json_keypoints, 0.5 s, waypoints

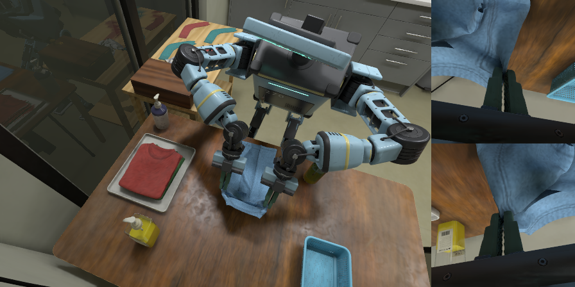R 639 -80 141, 58 10 -81, -10 99 5, 5. L 632 86 141, 59 -1 -81, -4 100 -4, 5. Base. Camera 951 6 871, -53 -22 -82, -43 90 4
{"right": {"points": [569.9, -91.9, 238.1, 640.8, -92.1, 140.4, 638.1, -67.4, 141.7]}, "left": {"points": [561.3, 87.9, 238.0, 631.7, 99.0, 140.5, 632.6, 73.8, 141.6]}, "base": [0.0, 0.0, 0.000]}

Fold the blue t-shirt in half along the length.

{"right": {"points": [607.8, -90.0, 238.4, 678.9, -91.0, 140.9, 676.1, -64.7, 142.2]}, "left": {"points": [598.7, 90.2, 237.9, 669.7, 101.8, 140.9, 670.7, 75.1, 142.2]}, "base": [-37.4, -1.1, 0.000]}
